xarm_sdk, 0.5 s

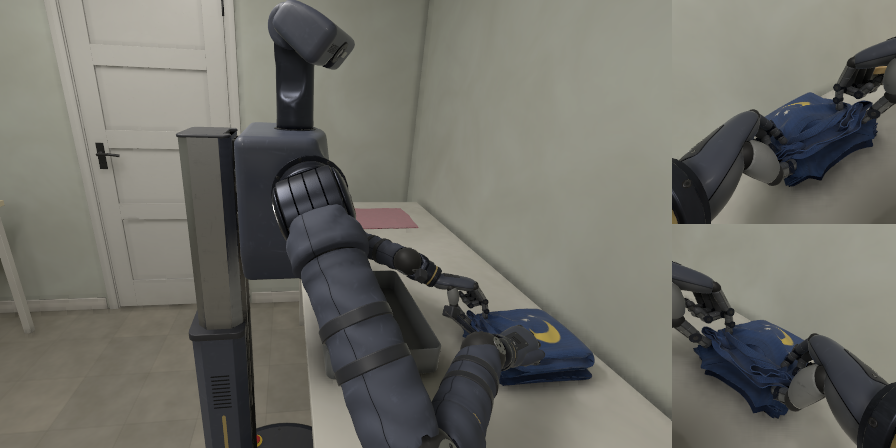R 516 -139 63, 34 40 -85, 87 22 45, 16, tips 15 26 124, 15 69 125, 6 44 73, -10 40 62, -21 39 58. L 511 3 63, 37 -38 -85, -88 15 -45, 14, tips 15 -27 124, 15 -70 126, 6 -43 72, -10 -41 63, -21 -39 59. Base. Camera 26 -707 592, 15 93 -35, 99 -14 4
right.set_servo_cartesian([516.2, -138.8, 63.3, 152.0, -15.9, 112.3])
right.set_gripper_position(138)
right.move_thumb(15.4, 25.7, 123.7)
right.move_index(14.9, 68.9, 125.0)
right.move_middle(6.0, 43.6, 73.3)
right.move_ring(-9.6, 40.2, 62.2)
right.move_little(-21.3, 39.3, 58.5)
left.set_servo_cartesian([511.1, 3.3, 63.0, -152.0, -15.9, -108.3])
left.set_gripper_position(126)
left.move_thumb(15.4, -27.2, 124.2)
left.move_index(14.9, -70.3, 125.6)
left.move_middle(6.5, -42.6, 72.5)
left.move_ring(-9.9, -40.6, 62.7)
left.move_little(-21.4, -39.4, 58.6)
base.move(0.0, 0.0, 0.0)

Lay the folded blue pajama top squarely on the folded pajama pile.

right.set_servo_cartesian([474.4, -137.2, 63.4, 154.9, -16.1, 111.5])
right.set_gripper_position(0)
right.move_thumb(16.6, 38.9, 120.4)
right.move_index(17.2, 58.0, 121.9)
right.move_middle(6.1, 43.3, 70.8)
right.move_ring(-9.6, 40.2, 62.1)
right.move_little(-20.8, 39.2, 56.9)
left.set_servo_cartesian([469.1, 4.2, 62.5, -154.7, -16.2, -107.5])
left.set_gripper_position(0)
left.move_thumb(16.2, -41.0, 120.6)
left.move_index(16.4, -58.5, 122.1)
left.move_middle(6.5, -43.5, 71.4)
left.move_ring(-9.9, -40.5, 62.7)
left.move_little(-20.8, -39.2, 57.5)
